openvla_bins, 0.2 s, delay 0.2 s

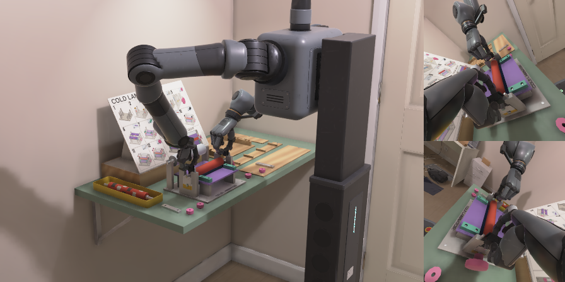R 40 46 2124, -5 96 27, -76 14 -64, 5, tips 17 30 107, 25 59 109, 6 45 64, -14 43 57. L -84 97 1967, 2 93 37, -44 34 -83, 5, tips 17 -30 107, 25 -59 109, 6 -45 64, -14 -42 57. Base. Camera 799, 0 -95 -31

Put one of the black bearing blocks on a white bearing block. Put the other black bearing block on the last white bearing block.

128 129 128 128 128 128 0 128 128 128 128 128 128 128 128 128 128 128 128 128 130 129 128 128 128 0 128 128 128 128 128 128 128 128 128 128 128 128 128 128 128
